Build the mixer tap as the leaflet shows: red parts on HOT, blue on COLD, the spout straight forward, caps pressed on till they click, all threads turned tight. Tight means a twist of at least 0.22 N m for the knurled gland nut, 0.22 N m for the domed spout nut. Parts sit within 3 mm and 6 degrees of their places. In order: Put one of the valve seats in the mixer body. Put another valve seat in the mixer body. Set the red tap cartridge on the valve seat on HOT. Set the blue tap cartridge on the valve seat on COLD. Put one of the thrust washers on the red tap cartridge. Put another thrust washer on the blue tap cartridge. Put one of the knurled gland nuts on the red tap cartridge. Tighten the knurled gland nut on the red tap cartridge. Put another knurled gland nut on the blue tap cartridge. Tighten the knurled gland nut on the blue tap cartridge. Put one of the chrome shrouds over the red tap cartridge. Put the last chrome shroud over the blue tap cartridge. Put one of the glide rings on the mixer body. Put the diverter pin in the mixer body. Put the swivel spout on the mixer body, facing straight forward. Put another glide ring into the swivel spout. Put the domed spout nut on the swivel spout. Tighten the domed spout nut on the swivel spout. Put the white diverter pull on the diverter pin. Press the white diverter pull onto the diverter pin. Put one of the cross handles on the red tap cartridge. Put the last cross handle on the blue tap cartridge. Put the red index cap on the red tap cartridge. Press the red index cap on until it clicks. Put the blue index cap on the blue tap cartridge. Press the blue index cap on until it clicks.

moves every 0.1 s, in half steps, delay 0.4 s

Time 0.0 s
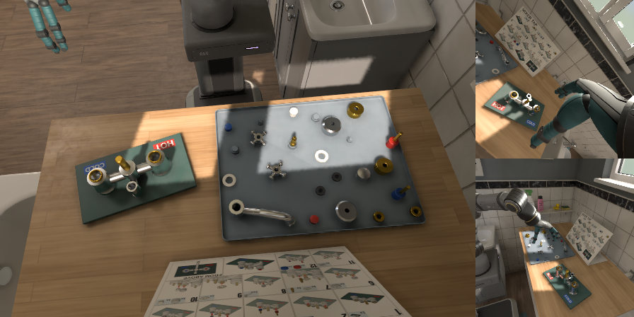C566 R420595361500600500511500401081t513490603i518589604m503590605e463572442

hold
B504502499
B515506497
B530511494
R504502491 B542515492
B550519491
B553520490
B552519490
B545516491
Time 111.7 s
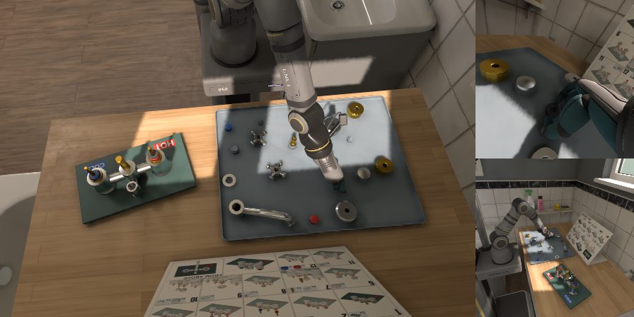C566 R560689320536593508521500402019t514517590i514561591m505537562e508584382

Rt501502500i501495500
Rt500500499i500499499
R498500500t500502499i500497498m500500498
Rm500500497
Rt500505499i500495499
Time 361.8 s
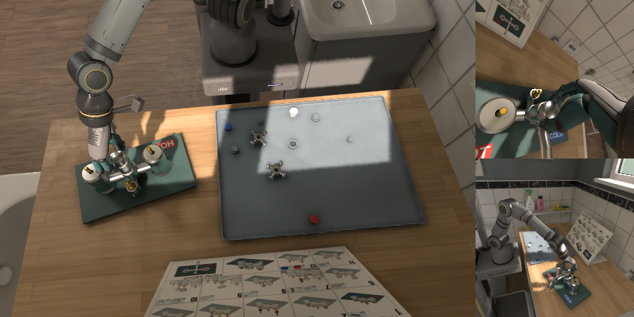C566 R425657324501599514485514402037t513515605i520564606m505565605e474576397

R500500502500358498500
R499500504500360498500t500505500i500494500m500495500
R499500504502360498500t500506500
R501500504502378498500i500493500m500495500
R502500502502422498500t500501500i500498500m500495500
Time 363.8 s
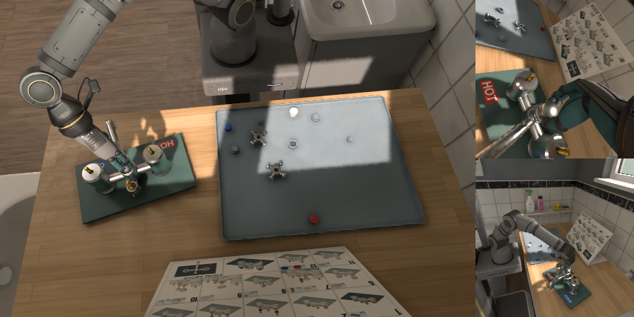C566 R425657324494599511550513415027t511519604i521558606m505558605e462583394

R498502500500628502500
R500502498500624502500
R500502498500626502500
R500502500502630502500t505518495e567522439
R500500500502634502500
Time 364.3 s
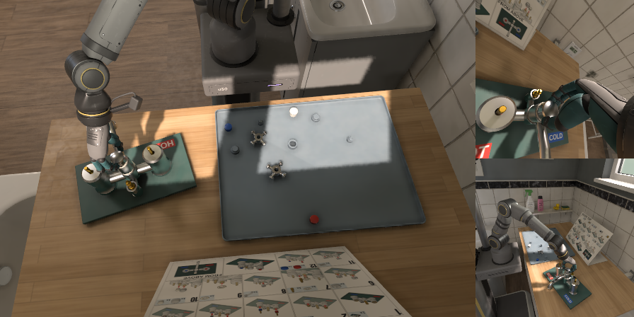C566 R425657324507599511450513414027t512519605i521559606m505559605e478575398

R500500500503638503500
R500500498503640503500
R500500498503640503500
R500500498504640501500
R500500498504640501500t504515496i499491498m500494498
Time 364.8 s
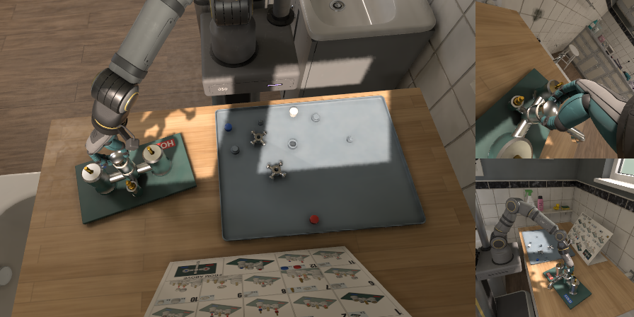C566 R425657325514599499401514497027t513519605i520559606m505558605e491579385

R502500498502640500500t502506499i499496499m500498499
R502502498502638500500t501500500i500501500m500501500
R502502498502602498500t501499500i500501500
Rt501498500i500502500m500501500
R502500498502478498500t500497500i500503500m500501500
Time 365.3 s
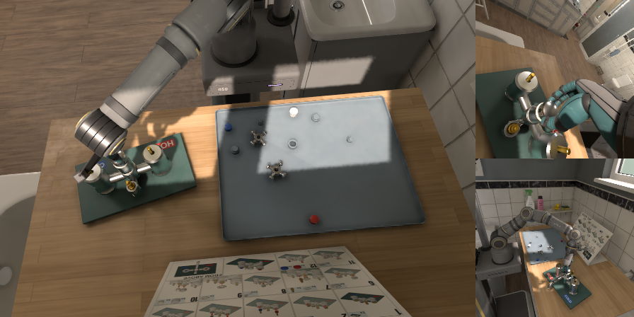C566 R425657325506599488451513586028t512519605i520559606m505559605e488597368

R500500498500416498500t500495500i500504500m500503500
R498498500500376500500t500496500
R498498500502362500500t500498500m500502499
R500498500502358502500
R500500498502358502500t500501500
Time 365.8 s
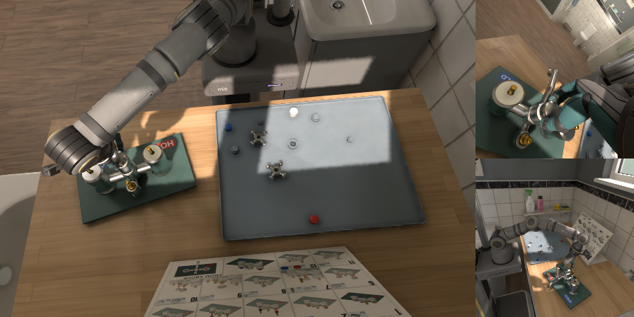C566 R425657324503599487474513596035t512515605i520563606m505563606e483601366

R500500498502356500500
R500500498500356500500
R500500498500358500500t500501500m500500501
R503498497498362502500
R501498496498368502500
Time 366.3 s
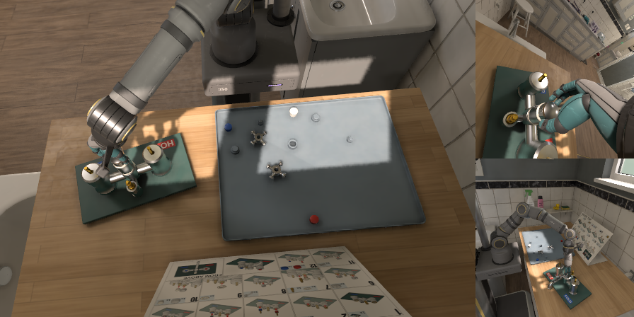C566 R424657324513599497403513523038t512514605i520564606m505564605e493584380

R500496498498372502500
R498496498500374502500
R498496498498370502500
R501496496498366500500
R501498496498362498500
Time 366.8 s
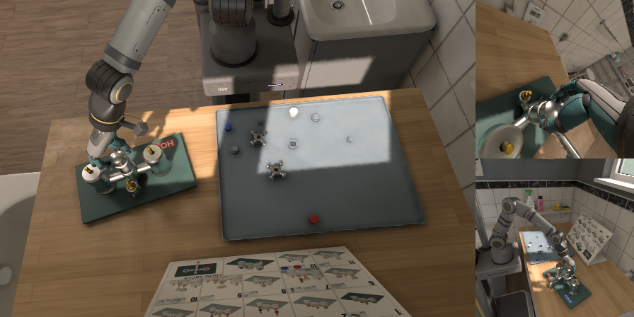C566 R425657324509599510432513428038t513514605i520564606m505565606e482575395

R503498497498358498500
R502498498498358498500
R502498500498356498500
R500500502498358498500
R499500504501358496500t500505500i500494500m500495500
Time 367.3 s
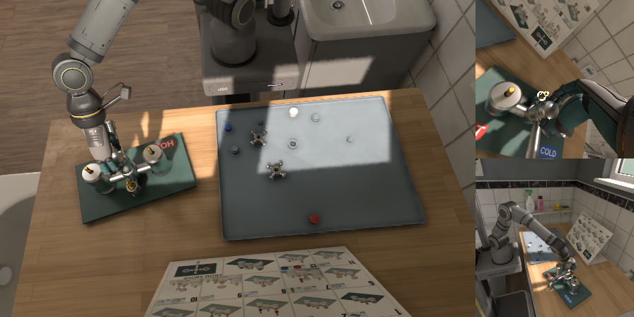C566 R425657324496599513526514405038t513514605i520564606m505565606e467580396

R499500504500360498500m500494500
R499500504502378498500t500505500i500494500m500494500
R500502502502422498500t500505500i499498500m500494500
R500502502t500504499i499495499m500498499
Rt501510498i499492498m500495498
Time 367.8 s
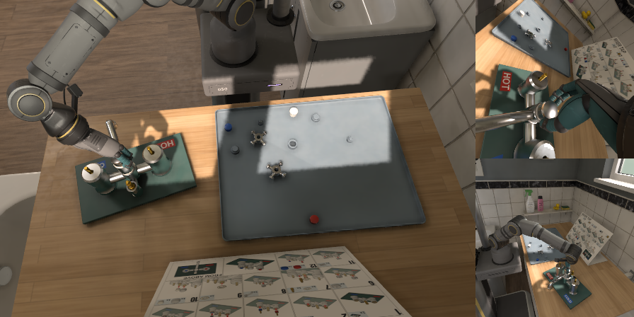C566 R425657324488599502597513480031t513517605i521561606m505561606e454596385

Rt501516495i499490497m500492496
Rt501517496
R500500500500518500500
R500500500500562502500m500493498
R498500498500606502500
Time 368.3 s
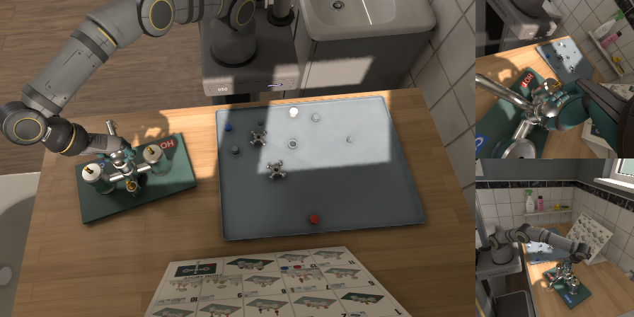C566 R425657324488599498598512515028t513519605i520559605m505559605e453603380

R498498498500632500500
R498498498500642500500
R498500498500642500500
R498500498500642500500
R498500498498642500500
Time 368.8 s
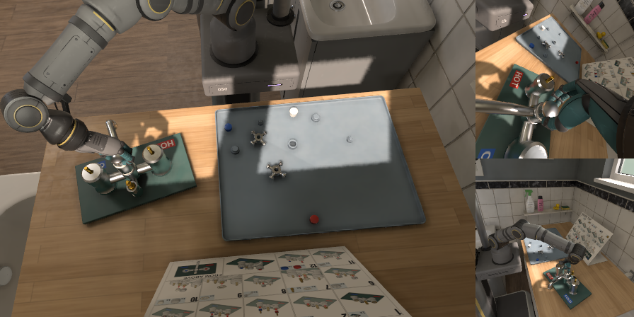C566 R425657324488599505592513464027t511519604i521559605m505559605e455593387

R498500500498640500500t504516496
R498500500500638502500
R498500500500634500500
R498500500500630502500
R500500500500626502500
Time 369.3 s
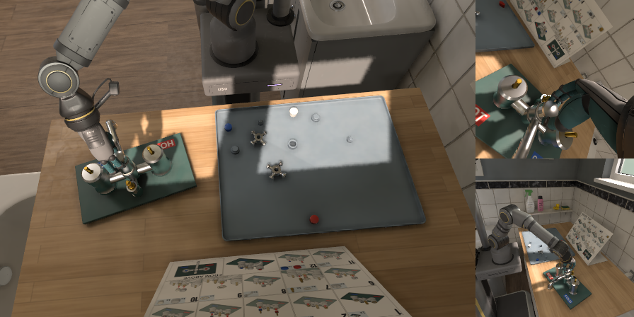C566 R425657324499599513510513401027t511519604i521559605m505559605e469578397

R500500500500626502500
R500500500500630502500
R498500500502636502500e562536426
R498500500503640503500
R498500500503640503500
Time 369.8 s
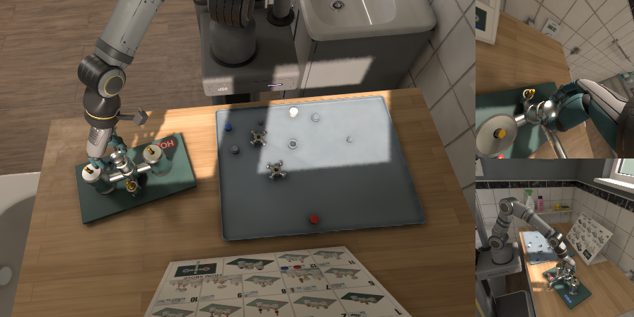C566 R425657325511599507422513439027t512519604i521559605m505559605e484575395

R500500500502640502500
R500500500502642502500
R500500500502642500500t503515497i498494499m500495498
R500500498502642498500t502506499i499497500m500498499
R502500498502636498500t501500500i500501500m500500499
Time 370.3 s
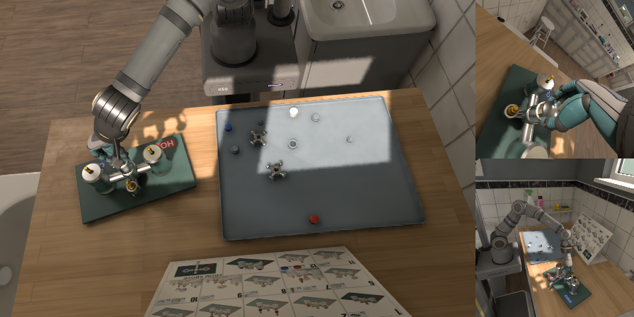C566 R425657325512599494409513539027t512518604i521558605m505558605e493586377

R502500500502600498500t501498500m500501500
Rt501498500i500502500
R502500500502480498500t501497500i500502500m500501500
R500500500500418500500t501496500i500503500m500502500
R498500498500378500500t500497500m500503500
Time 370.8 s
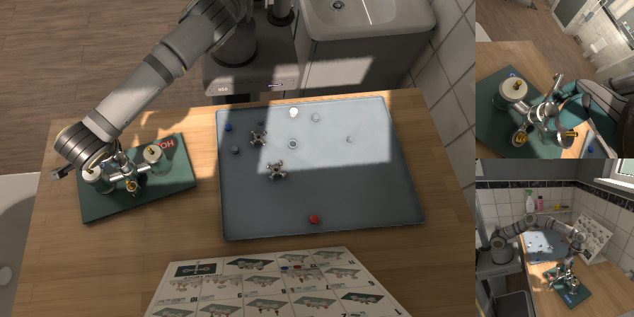C566 R424657324501599487486513598030t511517604i521560605m505561605e481603365

R500498500500362500500m500502500
R498498500502358500500t501500500i500501500
R500500498502358500500
R500500498500358500500t501501500
R500500498500358500500i499501500
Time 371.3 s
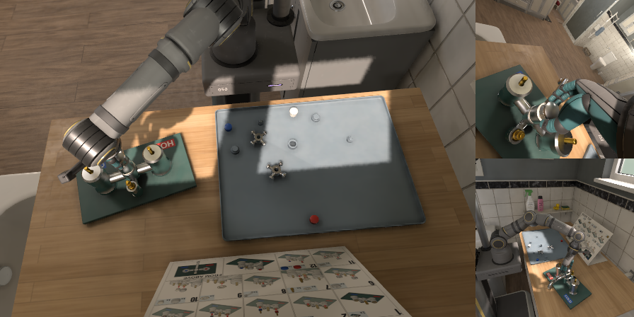C566 R424657324508599490438513577037t512513604i521563605m505563605e489594370

R500500498500358502500
R503500497498360502500
R503498497498364502500
R500496498498370502500
R498496498498374502500
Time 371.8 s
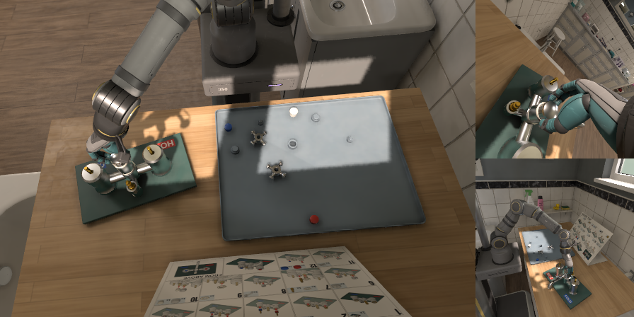C566 R425657325513599503403513480037t513514604i520564605m505564605e490578387

R498496498498372500500
R498496498498366500500
R501496496498362498500
R503496497497360497500
R502498498499358496500
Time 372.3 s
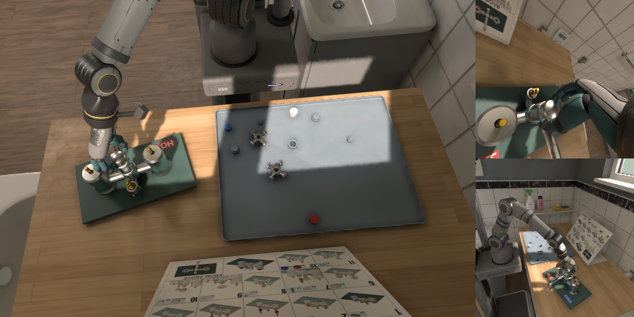C566 R425657325504599513465513407037t513514604i520564605m505564605e476575398

R502500502498358498500
R500500502498358498500
R500500502500360498500t500505500i500495500m500495500
R500500502500360498500
R502500502502382498500t500505500m500495500
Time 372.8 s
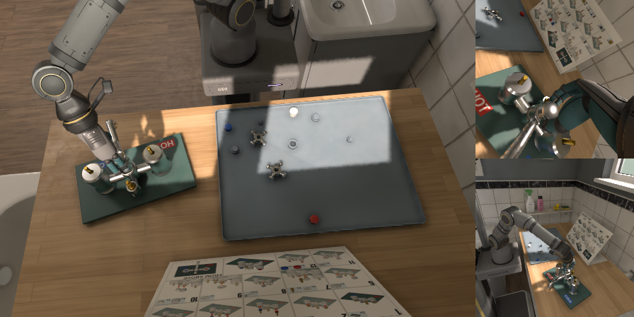C566 R425657324491599510565513425037t513514604i520564605m505564605e460585393

R499500504502428498500t500504500i500501500m500495500
Rt500502500i500498500m500498500
Rt500508498i500495499m500496498
Rt501514497i499492499m500493497
Rt501516496m500491497
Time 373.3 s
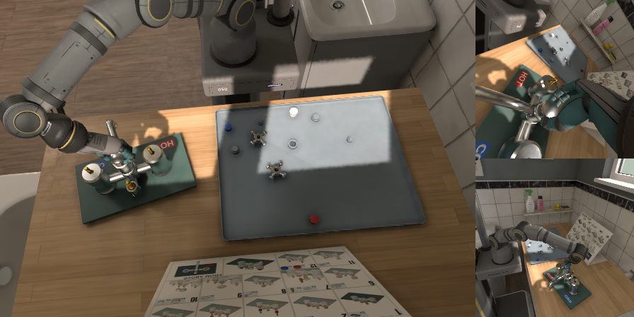C566 R425657324488599499599512509030t513518605i520561605m505560606e453602381

R500500500500522500500t502516496i499492498m500490497
R500500500500566500500
R500500498500608500500
R498500498500632500500t502516496
R498500498500640500500
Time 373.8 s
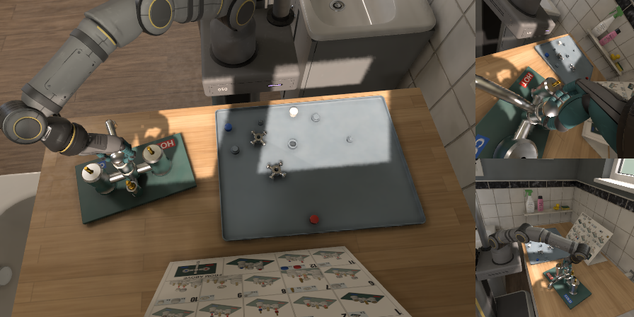C566 R425657324488599499599512509028t512519604i520560605m505559605e452602381

R498500498500642500500
R498500500500642500500
R498500500500642500500
R498500500500640500500
R498500500500638500500
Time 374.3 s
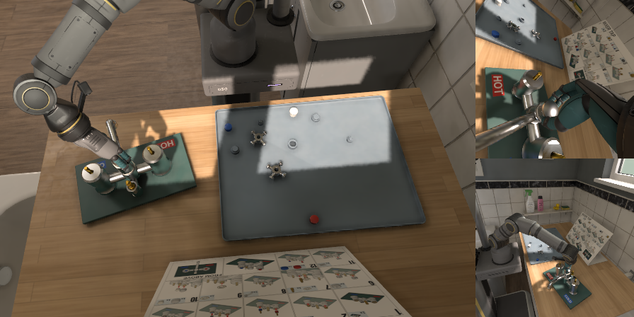C566 R425657324492599510566513426027t512519604i520559605m505558605e459586393

R498500500498632502500
R498500500498628502500
R498502500500624502500
R498502500500626500500
R498502500500630502500t504517496
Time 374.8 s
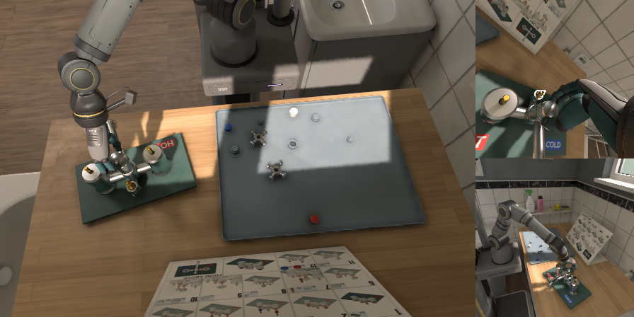C566 R425657324505599513467513407027t512519604i520559605m505559605e475576398

R498500502502636502500
R498500502502638502500e551550417
R498500500502640502500
R500500500502640502500
R500500500502640502500
